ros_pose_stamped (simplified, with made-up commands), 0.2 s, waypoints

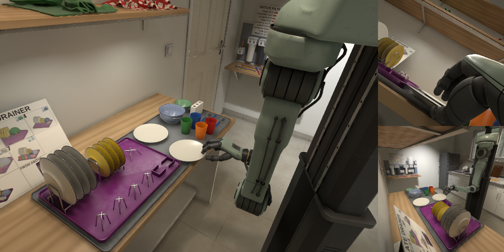R 239 -349 41, 82 -9 -56, 55 -10 83, 21, tips 20 37 149, 30 77 150, 8 77 149, -13 49 79. Base. Camera 243 544 726, 9 -85 -52, -98 -16 9
pose: {position: {x: 0.2387, y: -0.3488, z: 0.0408}, orientation: {x: 0.669, y: 0.577, z: 0.319, w: 0.343}}
gripper: {position: 0.0210}
thumb: {thumb_x: 0.0197, thumb_y: 0.0371, thumb_z: 0.1485}
index: {index_x: 0.0300, index_y: 0.0772, index_z: 0.1497}
middle: {middle_x: 0.0079, middle_y: 0.0771, middle_z: 0.1494}
ring: {ring_x: -0.0133, ring_y: 0.0489, ring_z: 0.0793}
base: {forward: 0.0000, left: 0.0000, turn_left: 0.000}

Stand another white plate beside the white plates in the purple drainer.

pose: {position: {x: 0.2532, y: -0.3505, z: 0.0308}, orientation: {x: 0.669, y: 0.578, z: 0.318, w: 0.342}}
gripper: {position: 0.0230}
thumb: {thumb_x: 0.0196, thumb_y: 0.0346, thumb_z: 0.1487}
index: {index_x: 0.0306, index_y: 0.0774, index_z: 0.1503}
middle: {middle_x: 0.0079, middle_y: 0.0770, middle_z: 0.1496}
ring: {ring_x: -0.0133, ring_y: 0.0488, ring_z: 0.0803}
